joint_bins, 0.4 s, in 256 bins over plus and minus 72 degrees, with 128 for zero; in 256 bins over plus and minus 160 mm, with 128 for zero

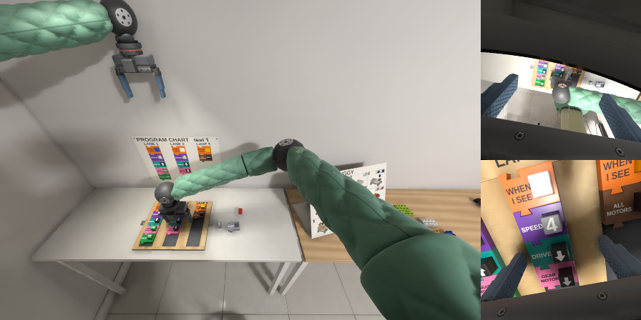R joints 78 -4 -110 91 -104 71 -81, 571 306 38, 1 1 -100, 0 -100 -1, 97. L joints 121 55 -105 100 109 -98 44, 756 351 575, 0 0 -100, 0 -100 0, 110. Torso joints 750. Camera 151 7 760, 77 0 -63, 0 -100 0

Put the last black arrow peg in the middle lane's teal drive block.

131 129 130 131 130 130 129 254 128 128 128 128 128 128 128 255 128
